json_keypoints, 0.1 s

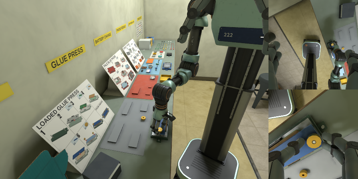R 431 -239 62, 0 0 -100, 99 -10 0, 34, tips 0 -26 146, 12 25 146, -12 25 147. L 623 -15 591, 0 0 -100, 0 -100 0, 126, tips 0 75 145, 12 -74 147, -12 -74 147. Base. Camera 953 44 663, -65 -56 -51, -63 78 -5
{"right": {"points": [431.1, -238.7, 181.5, 404.6, -236.4, 61.4, 458.1, -242.0, 61.6], "thumb": [0.0, -26.0, 145.8], "index": [11.5, 25.0, 146.4], "middle": [-11.5, 24.7, 146.6]}, "left": {"points": [622.8, -14.9, 710.6, 622.7, -87.7, 590.4, 622.7, 58.4, 590.7], "thumb": [0.0, 75.2, 145.4], "index": [11.5, -74.1, 146.5], "middle": [-11.5, -74.1, 146.5]}, "base": [0.0, 0.0, 0.000]}

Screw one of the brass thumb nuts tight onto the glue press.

{"right": {"points": [431.9, -239.3, 181.4, 406.3, -250.2, 61.6, 456.2, -229.5, 61.2], "thumb": [0.0, -26.1, 145.8], "index": [11.5, 24.4, 146.3], "middle": [-11.5, 24.8, 146.5]}, "left": {"points": [623.0, -14.9, 710.5, 622.8, -87.7, 590.3, 622.9, 58.4, 590.7]}, "base": [-0.2, 0.0, 0.000]}
